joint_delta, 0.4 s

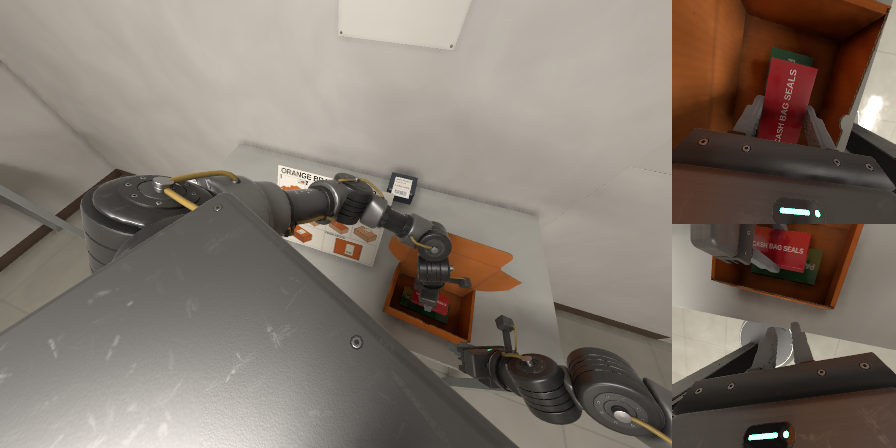R joints 63 40 -103 127 -50 -40 116, 356 -146 962, 17 34 -92, 69 -71 -13, 21. L joints 55 5 -92 76 -56 -29 76, 459 -42 873, 9 -28 -96, -95 -31 0, 54. Torso joints 930. Base. Head 42 56. Camera 103 47 1613, 41 37 -83, 67 -74 0

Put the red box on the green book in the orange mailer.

R502500500501498501503500 L477487467435565521446513 T499 E500500
